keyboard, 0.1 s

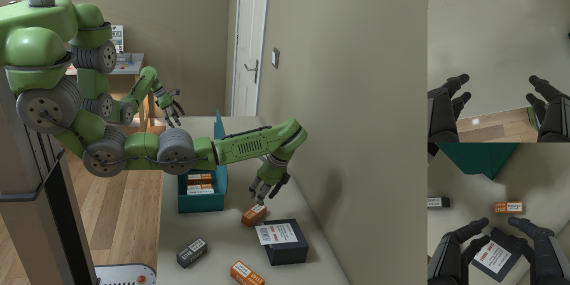R 170 648 782, -17 97 17, 72 0 70, 32, tips 18 -24 147, 18 24 147, -18 24 147, -18 -24 147. L -167 699 1421, 50 86 -4, -8 0 -100, 104, tips 18 61 147, 18 -60 147, -18 -60 146, -18 60 147. Base. Camera 1604, 1 50 86, 100 -2 0

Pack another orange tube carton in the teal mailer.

R> f13 w13 z30 thumb 0 -6 0 index 0 6 0 middle 0 5 0 ring 0 -6 0
